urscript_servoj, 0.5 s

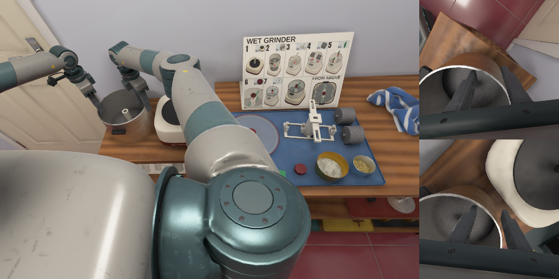R joints 73 -13 -92 39 -102 78 -80, 689 134 54, 0 0 -100, -73 -68 0, 51. L joints 72 42 -90 75 -100 75 -13, 685 347 54, 0 0 -100, 73 68 0, 52. Torso joints 796. Base. Camera 26 -210 767, 55 6 -83, 1 -100 -6
servoj([1.2771, -0.2280, -1.6096, 0.6726, -1.7740, 1.3656, -1.3964]) # right
rq_move(153) # right
servoj([1.2604, 0.7326, -1.5664, 1.3102, -1.7483, 1.3136, -0.2203]) # left
rq_move(151) # left
set_torso([0.796])
set_base([0.000, 0.000, 0.0000])

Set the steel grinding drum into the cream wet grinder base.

servoj([1.2516, -0.2528, -1.6186, 0.6084, -1.7807, 1.3367, -1.4295]) # right
servoj([1.2335, 0.7208, -1.5705, 1.2841, -1.7607, 1.2838, -0.2292]) # left
set_base([0.000, 0.000, -0.0002])
